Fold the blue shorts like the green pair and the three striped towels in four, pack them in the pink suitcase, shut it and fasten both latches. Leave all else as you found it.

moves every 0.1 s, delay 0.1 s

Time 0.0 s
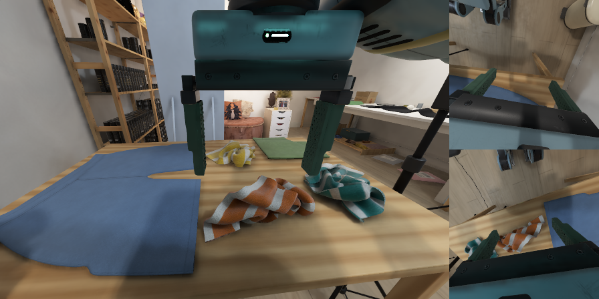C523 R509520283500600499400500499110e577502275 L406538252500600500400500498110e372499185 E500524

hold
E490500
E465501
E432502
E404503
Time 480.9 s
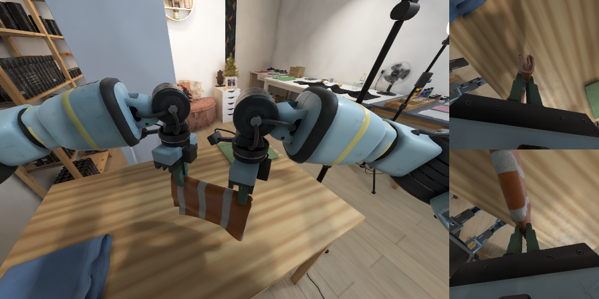C534 R513574308498600495529505596010e588535292 L471575320498600494528506596010e406528287 E500534

R517496514499486500500e510494496 L511496495498487500500
R516496515499486500500e508498497 L512496495498487501500
R515497515498487500500e505498498 L513497495499487501500
R514497514498488500500e504495498 L512497495499487500500
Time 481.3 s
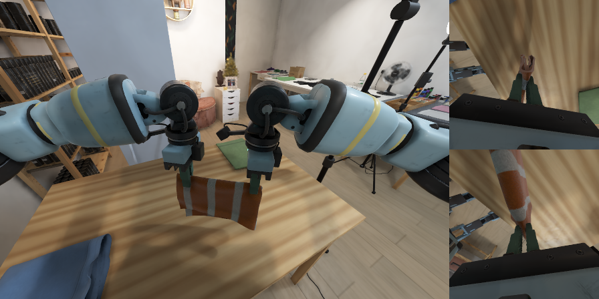C534 R519573314499600493512507599010e591534291 L476573318498600492512508599010e409527288 E500534

R509498508499492500500e504497498 L507498497499492500500
Re502498499
L500499500500499500500
hold
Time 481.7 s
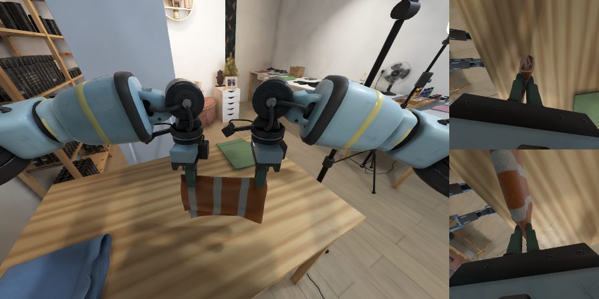C534 R522571317499600492503508600010e592532290 L478572317499600491502509600010e411526288 E500534

hold
R500500500500499500500
hold
hold
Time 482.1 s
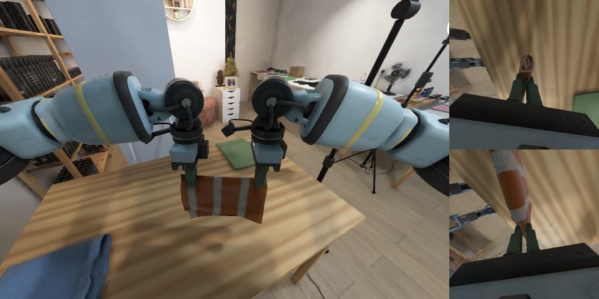C534 R522571317499600492503508600010e592532290 L479572317499600491502509600010e411526288 E500534

hold
hold
hold
hold
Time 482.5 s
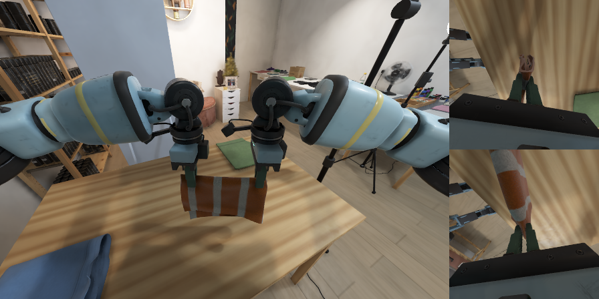C534 R522571317499600492503508600010e592532290 L478572317499600491502509600010e411526288 E500534

hold
hold
hold
hold
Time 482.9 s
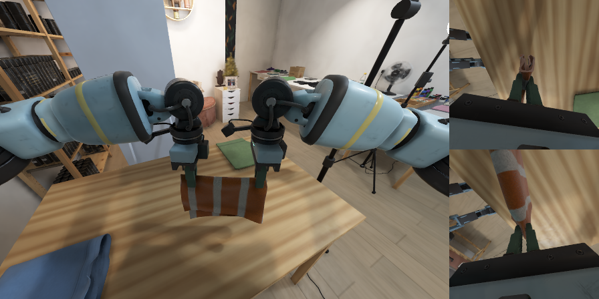C534 R522571316499600492503508600010e592532290 L478572317499600491502509600010e411526288 E500534

hold
hold
hold
hold
B499498498
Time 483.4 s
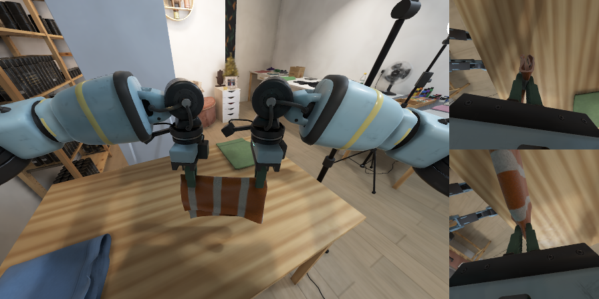C534 R522571316499600492503508600010e592532290 L478572317499600491502509600010e411526288 E500534

B497493492
B495486483
B492479474
B490473468
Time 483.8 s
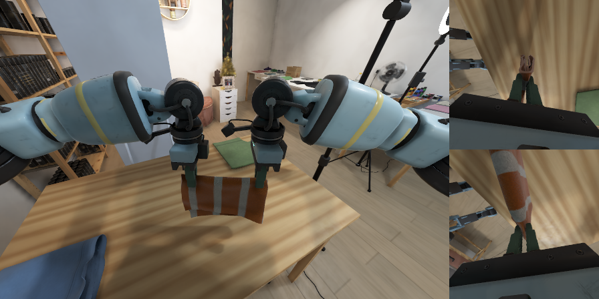C534 R522571316500600492503508600010e595532288 L479572317500600491502509600010e415526289 E500534

B488469464
B487467460
B486467459
B487467460
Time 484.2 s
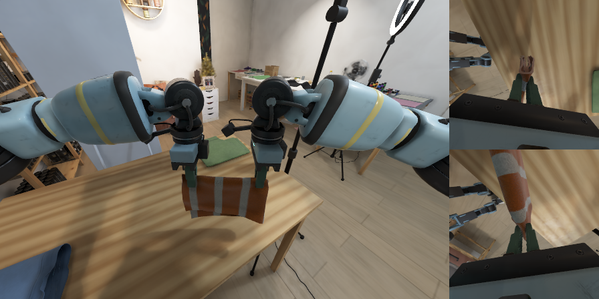C534 R522571316499600492503508600010e592532290 L479572317499600491502509600010e411526288 E500534

L499500500 B488469463
B489473467
B491478472
B494484480
